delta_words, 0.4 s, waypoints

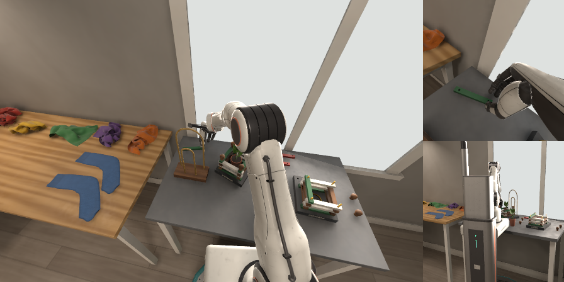R -57 733 728, -21 98 -6, -2 5 100, 25, tips 21 43 177, 30 90 178, 6 90 178, -18 91 172, -39 93 155. Base. Camera 791, 0 70 71, 100 0 0

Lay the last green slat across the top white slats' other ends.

R left 6 down 34 tipaway 0 open 1t499499500m500500500l500500500 B500500500
